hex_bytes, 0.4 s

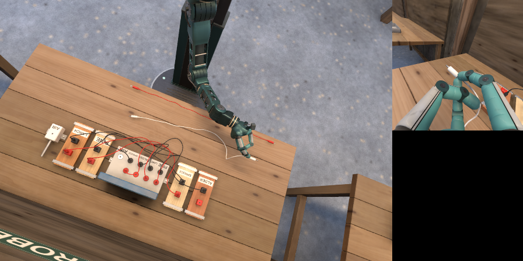R 409 1025 188, 36 17 -92, -92 25 -31, 15, tips 0 29 106, 8 4 150, -8 5 150. Base. Camera 1194, 15 95 27, 99 -16 0

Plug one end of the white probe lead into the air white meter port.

949CA86136579AE26BFFE800800800800800800800800800800800800
